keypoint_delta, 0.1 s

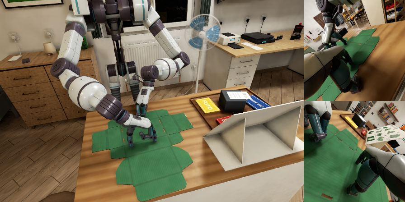R -76 618 548, 4 99 -16, 97 0 22, 62, tips 19 1 153, 20 114 155, 9 54 91. L -88 638 771, -2 100 -9, 22 9 97, 28, tips 24 -25 134, 25 -91 135, 9 -54 93. Base. Camera 640, -3 57 82, 100 5 0

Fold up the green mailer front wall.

R499520497493500502502500504t502500500i501501500m500500500 L501503496501501505499500496t500500500i500500500m500500500 B500500500
